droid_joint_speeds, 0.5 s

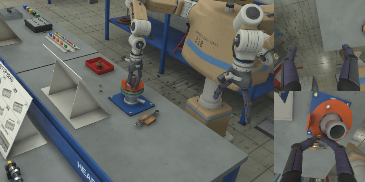R joints 106 16 -117 98 -66 11 -29, 390 -165 141, 0 0 -100, -94 -35 0, 8, tips 0 -13 146, 0 11 147. L joints -24 146 24 89 -76 50 -149, 372 428 382, 0 0 -100, 0 -100 0, 126, tips 0 75 146, 0 -74 147. Torso joints 604. Base. Camera 1099 991 961, -45 -72 -53, -86 50 6

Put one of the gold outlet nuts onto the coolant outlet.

[-0.09, 0.03, 0.12, -0.03, -0.11, -0.05, 0.74, 1.00, 0.000, 0.000, 0.000, 0.000, 0.000, 0.000, 0.00, 0.00, 0.00, 0.00, 0.00, 0.00, 0.00, 0.00, 0.000, 0.000, 0.000, 0.000, 0.000, 0.000, 0.000, 0.000, 0.000, 0.000]
